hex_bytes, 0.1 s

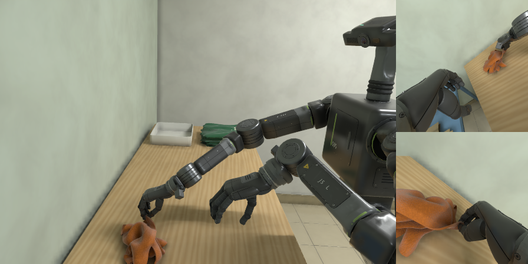R -153 622 951, -20 98 1, -98 -20 4, 0, tips 15 48 121, 18 60 125, 3 57 124, -12 54 122, -28 56 110. L 101 416 653, -17 99 1, 98 17 -5, 50, tips 15 -14 124, 21 -79 125, 4 -80 125, -13 -80 122, -28 -82 110. Base. Camera 678, 1 29 96, 100 -5 0

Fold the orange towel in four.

7E87F172F800800800FFF8008008008008008008008008008008008008008008007FC8047FE800800800798800800800800800800800800800800800800800800800800800800
